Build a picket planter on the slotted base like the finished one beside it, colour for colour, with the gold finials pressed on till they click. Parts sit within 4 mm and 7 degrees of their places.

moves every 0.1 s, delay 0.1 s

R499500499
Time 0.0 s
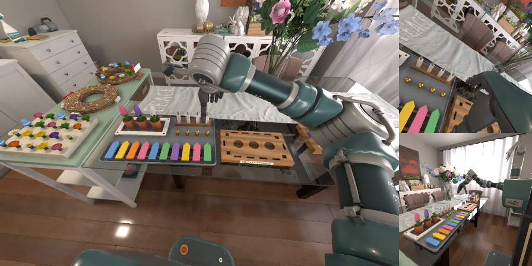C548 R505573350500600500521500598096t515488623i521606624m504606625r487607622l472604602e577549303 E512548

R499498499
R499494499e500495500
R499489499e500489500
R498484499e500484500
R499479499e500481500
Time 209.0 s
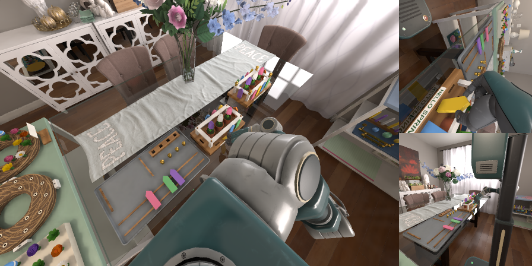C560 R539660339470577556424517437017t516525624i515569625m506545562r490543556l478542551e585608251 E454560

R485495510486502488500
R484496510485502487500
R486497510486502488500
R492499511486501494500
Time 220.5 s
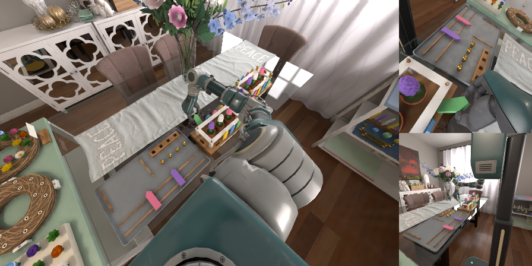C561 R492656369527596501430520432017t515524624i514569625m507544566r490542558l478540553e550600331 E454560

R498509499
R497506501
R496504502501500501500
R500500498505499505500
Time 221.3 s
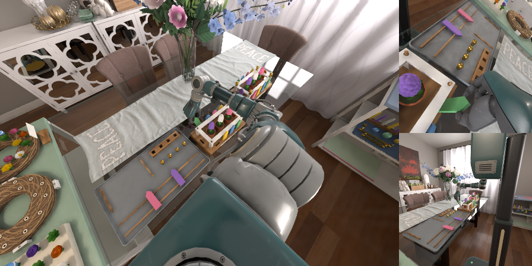C561 R493659367514598514429520433017t514524624i515569625m507544566r490542558l478540553e559601326 E454560

R509499485513498513500e538496474
R510500490507499514500t501507499
R511501497500500514500
R511504504495500513500
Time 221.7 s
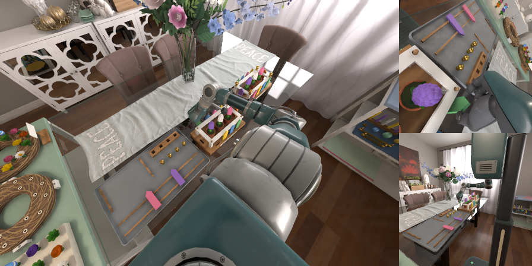C561 R497658364492596528426513434017t513524624i516569626m507544566r490542558l478540553e575599315 E454560

R510506507493500511500
R507506506494500507500
R504507503496500503500
R502506500
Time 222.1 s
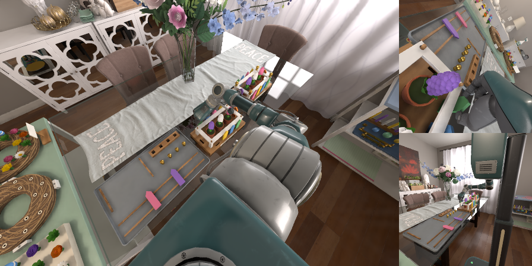C561 R499661366481596520425499434017t514524624i516569626m507544566r490542558l478540553e575602313 E454560

R501504499
R501502498
hold
hold
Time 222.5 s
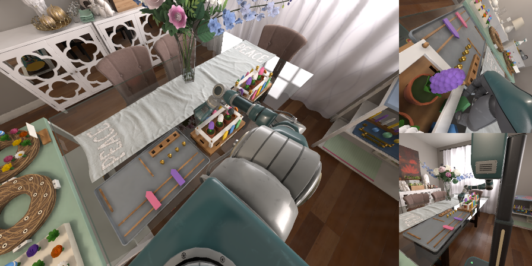C561 R500662366482596519425499434017t514524624i516569626m507544566r490542558l478540553e574602313 E454560

Rt501509498i501491498
Rt500507499i500493499m500500499l500501499
Rt500502500i500498500l500500499
R500500499499500499500t500499500i500501500m500500501l500500501
Rt500499500m500500501l500499501
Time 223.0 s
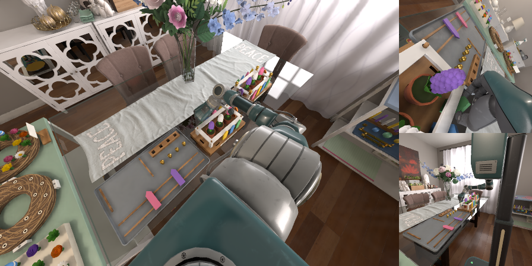C561 R500662366482597519425499434019t514523625i515569626m507544565r490542558l478541553e574602314 E454560

R499500499499500499500t500498500i500502500
R499500499499500499500t500498500i500503500
R500498499499500499500t500497500
R500490499t500499500m500500502r500500502l501500501
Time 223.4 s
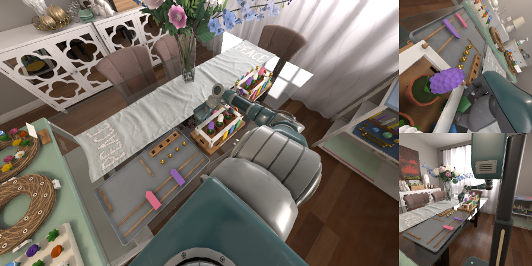C561 R500663366483597517425499434022t514521625i515572626m507544566r490542558l478540554e573602314 E454560

R500482496t501500500m500500505r500498503l501500502
R500482484m500500506r500497504
R499488470m500500505r500498504l500500502
R492495456m500500503r500500502
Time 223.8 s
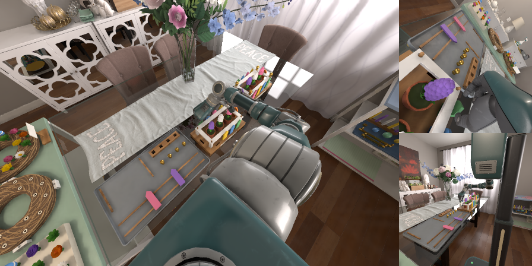C561 R500657360484597517425499434023t515521625i515573626m507544572r490539562l479540556e578599312 E454560

R484500450m499500502r500500502l500500502
R477503448r500500502
R474505448l500500502
R472505449m500500501r500501501
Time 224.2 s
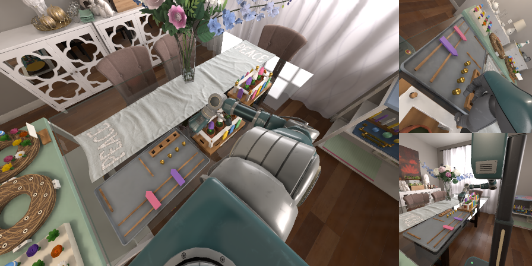C561 R491658340484597517425499434023t515521625i515573626m506544574r490539565l478540558e581601305 E454560

R471506450499500499500r500501501
R470506452497499498500l501499501
R468506453495499496500
R467506454492499493500e471525499
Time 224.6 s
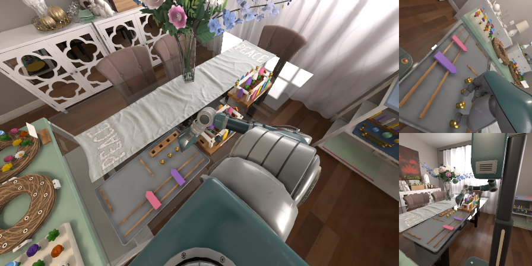C561 R481660322486598515426499433023t515521625i515573626m506543574r490540566l479539559e579606303 E454560

R467507454490499491500e464528499
R466507455490499490500e459528498
R465508455489499490500e456527497
R464508456489499490500e453525494
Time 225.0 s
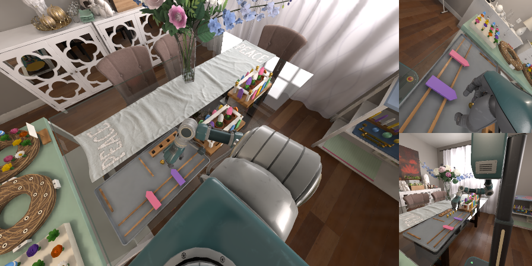C561 R466664301500600499426500432023t515521625i515573626m506543574r490540566l479539559e559620302 E454560

R464509456489499490500e452522492
R464509458489499490500e451519490
R464509460490499490500e451516488
R465509463491499491500
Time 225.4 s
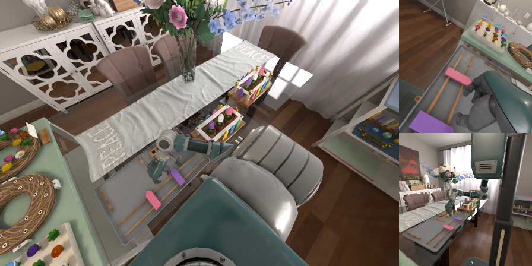C561 R451668283516597484427500431023t515521625i515573626m506543574r490540566l479539559e539629298 E454560

R467509468491499492500
R471509474492500493500
R473508480494500495500
R477507488495499496500e471499501
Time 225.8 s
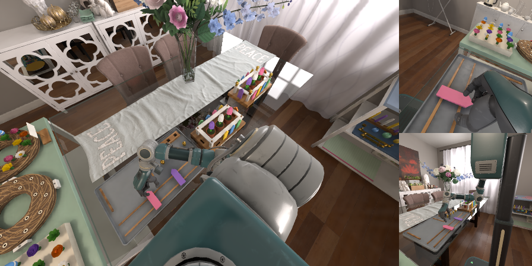C561 R439671272526593473428500431023t515521625i515573626m506543574r490540566l479539559e522631294 E454560

R481507495496499497500e477495509
R489504499498500498500e487495509
hold
hold
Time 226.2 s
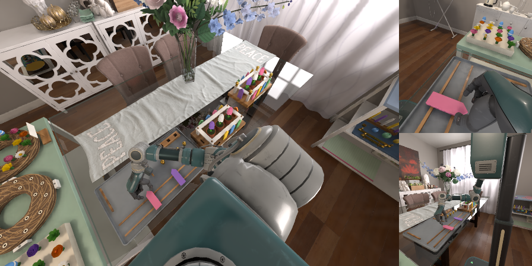C561 R434673270529591470429500430023t515521625i515573626m506543574r490540566l479539559e516630296 E454560

hold
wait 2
R500501499
hold
hold
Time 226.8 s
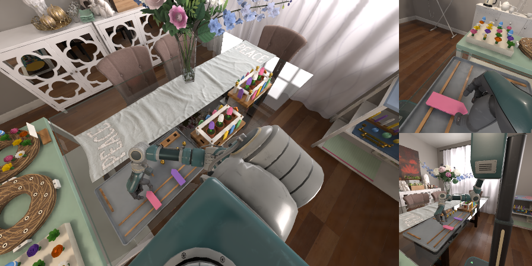C561 R434673271529591470428500430023t515521625i515573626m506543574r490540566l479539559e516630296 E454560

R500500499
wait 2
R500510499
R500520498500499499500
R500523498
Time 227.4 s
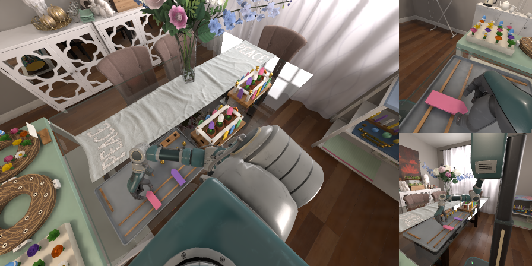C561 R434677271530590470429500430023t515521625i515573626m506543574r490540566l479539559e515630296 E454560

R499517498
R500510498
hold
hold
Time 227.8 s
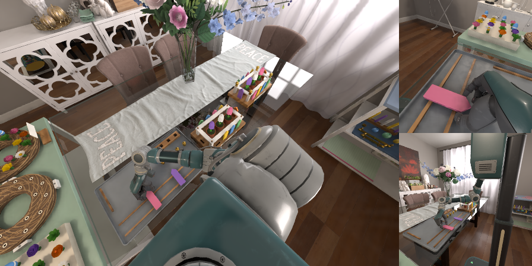C561 R434682270530590470429500429023t515521625i515573626m506543574r490540566l479539559e515630295 E454560

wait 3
Ri499499499
R501499498
hold
hold
R500500499i501500501
Rt501503500i501499501
Rt501506500i501496500
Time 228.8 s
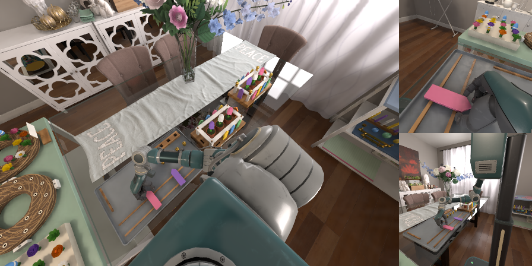C561 R434682270530590470429500430022t515521625i515573626m506543574r490540566l479539559e515630295 E454560

Ri500494500
Rt500505500
Rt500501500i500498500
Rm500500499r500500499
Rm500500498l500500499
R501498498500499499500
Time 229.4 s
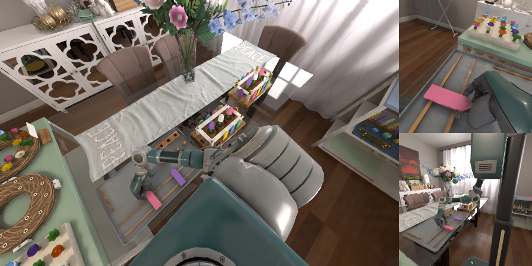C561 R434682270530590470429500430018t515524625i515571626m506544574r490540565l479539559e515630295 E454560

R501495498499499499500
R501491498498500498500
R502488497497500497500
R503485496497500497500
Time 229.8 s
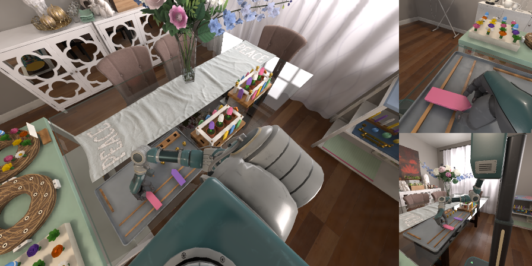C561 R435679270533589468430500429018t515524625i515571626m506544573r491540565l479539558e514630295 E454560

R504484495497500497500
R505485494497500497500
R505486494497500497500e501498506
R504489495498500497500e501497510
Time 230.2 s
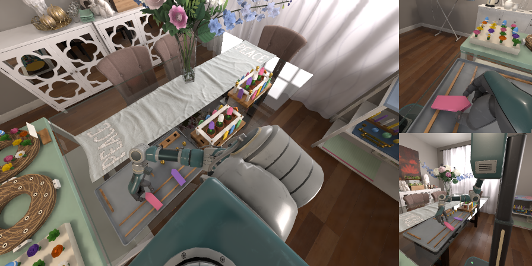C561 R437673268537586464430500429018t515524625i515571626m506544573r491540565l479539558e515630297 E454560

R502493496499500498500e501497510
R501497497
hold
hold
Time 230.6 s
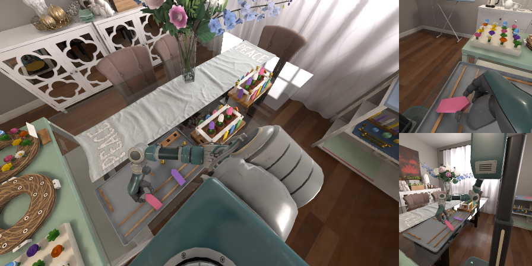C561 R438670267538585463430501429018t515524625i515571626m506544573r491540565l479539558e515629299 E454560

hold
R500499499t500504499i500497499
R500497499t501506499i501495499m500500498r500501498l500501498
R499488502i501494499m500500497r500500497
R501479507t501507499i501493499m500500497l500500497
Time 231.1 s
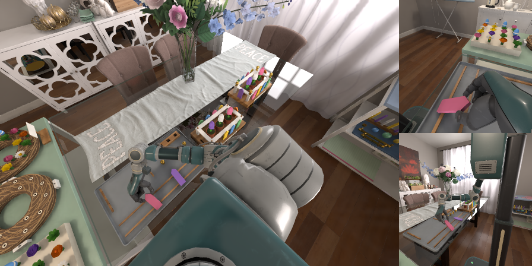C561 R438670267538585463430501429017t515525625i515571626m506544572r491540564l479540557e515628299 E454560

R509473519m500500497r499500497l500500498
R520473531m500500497l500500498
R529473536t500507498i500493498r500501498l500501498
R536474535t501509498i501491498m500500497r500501498
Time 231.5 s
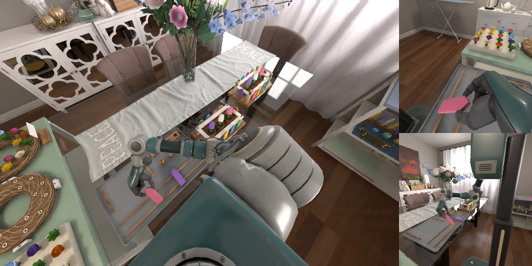C561 R443659276538585463429500429017t515525625i515570626m506544568r490540561l478540555e522626307 E454560

R540474533t501510498i501490498r500501498l501501498
R541476532t501512497i501489498m500501497r500501498l500501498
R542477531t501513497i501488497r500501498
R543478530500500500500t501514497i501486497m500501498r500501498l500501498
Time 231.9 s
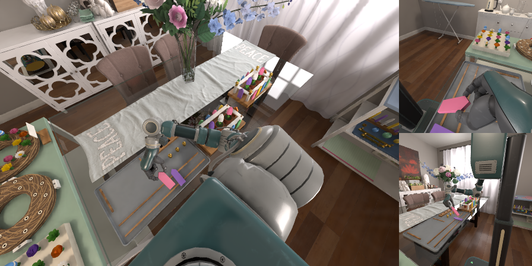C561 R459648291537585463429500429016t515526624i515570625m506544564r490542558l478541552e537620315 E454560

R542480527505500503500i502486497
R541482524511499507500r500501499e547478507
R538483521514499510500
R536486518515499511500
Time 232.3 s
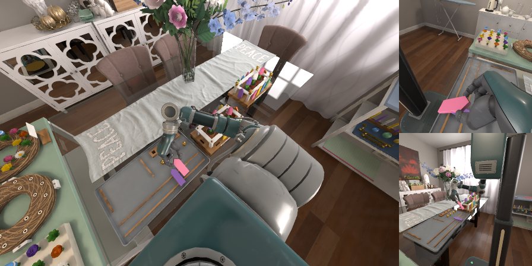C561 R476641302531591472429502429016t515526625i515570625m506545563r490543556l478542551e557611318 E454560

R535488517516499511500
R536489517516499511500e555465491
R536489517516499512500e553469479
R536490516516499512500e547484462
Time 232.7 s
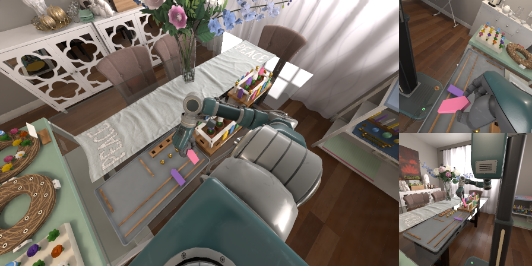C561 R489636310517598491429506430016t515526625i515570625m506545563r490543556l478542551e573601316 E454560

R536492515516499512500e541494449
R538495515517500511500e535499439
R539498515517500511500
R539501515516500511500
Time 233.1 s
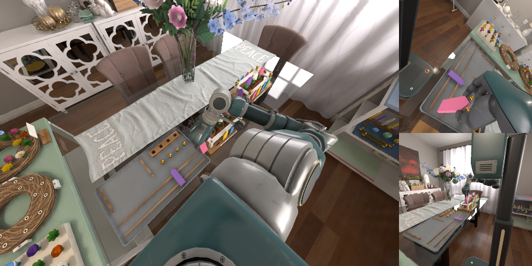C561 R505633319497598518428511431016t515526625i515570625m506545563r490543556l478542551e593596290 E454560

R539505514516500511500
R539509512516500511500
R538515509517500511500e489514424
R534522506517499511500e478519430
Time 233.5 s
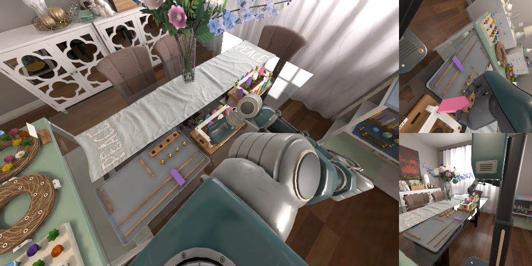C561 R521635326482590539427514434016t515526625i515570625m506545563r490543556l478542551e594599260 E454560

R526528501515499511500e476515441
R518530498513499510500
R509529498511500507500
R502526500508500505500e490503483
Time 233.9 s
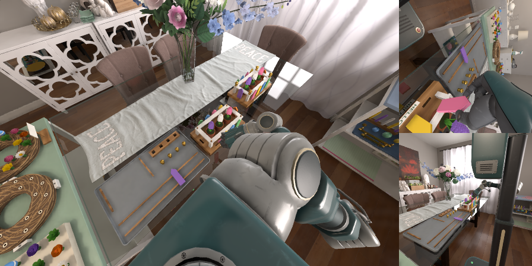C560 R531645327468576557425516436016t515526625i515570625m506545563r490543556l478542551e585603240 E454560

R495522504505500503500t501512497i502488497e496504498
R493517507t500508498i501492498e498506507
R493510506t500506499i501494499m500500501l500499501e498506508
Rr500500501e499503505
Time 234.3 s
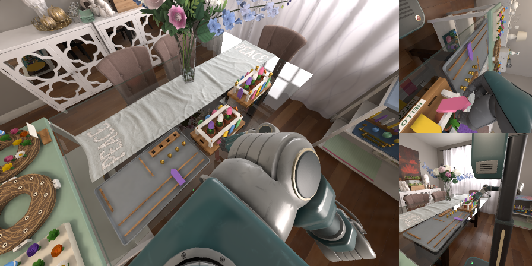C560 R530653329466571561424517437017t515526625i515570625m506545563r490543556l478542551e584605240 E454560

Rm500500502l500499502
Rr500499502
hold
hold
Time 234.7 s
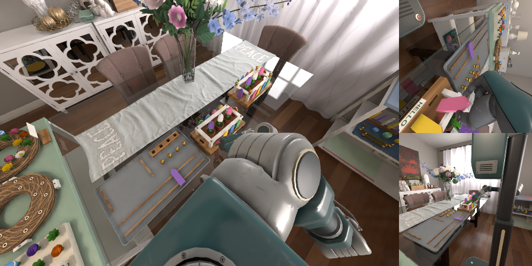C560 R529654330466571561424517437017t515525625i515570626m506545565r490542558l478541553e584605240 E454560

hold
R498500500
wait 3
R498507501501500501500
R498514502502501502500
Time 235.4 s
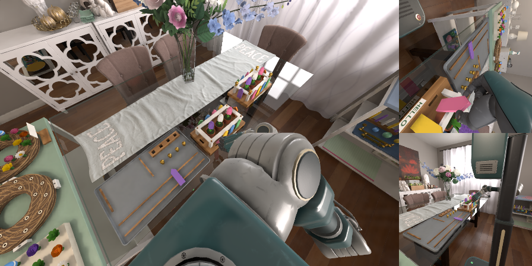C560 R529655330466571562424517437017t515525625i515570626m506545565r490542558l478541553e583606240 E454560

R499515500
R499511498
R501507496
R501504496499500499500
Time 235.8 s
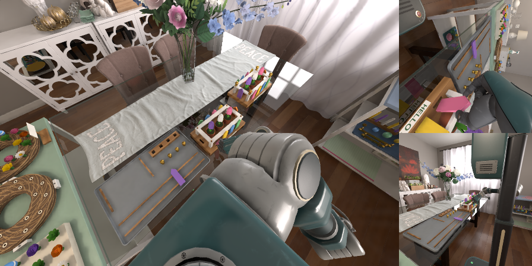C560 R529660329465570563423517438017t515525625i515570626m506545565r490542558l478541553e581607239 E454560

R498499500495500495500
R493496504490501491500
R488494509487502489500
R485495510486502488500
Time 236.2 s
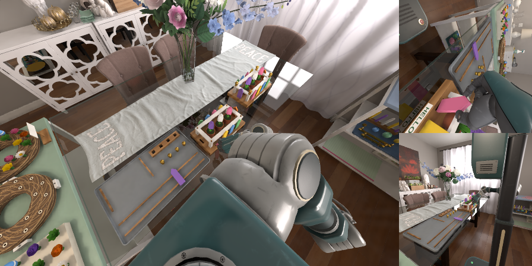C560 R528659330473580554424517437017t515525625i515570626m506545565r490542558l478541553e585607247 E454560

R484496510486502487500
R486498510485502488500
R493499511486501494500
R500501512486501500500e496504531
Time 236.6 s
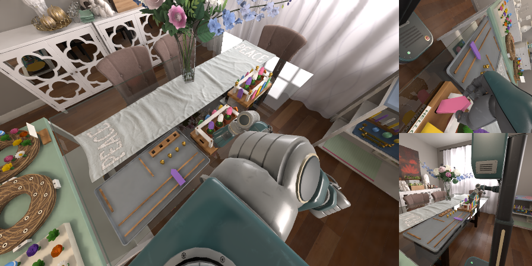C561 R524659334487592537425516435017t515525625i515570626m506545565r490542558l478541553e587608266 E454560

R505503510488500506500
R507505508490500509500
R506506506494500507500
R504506504497500504500
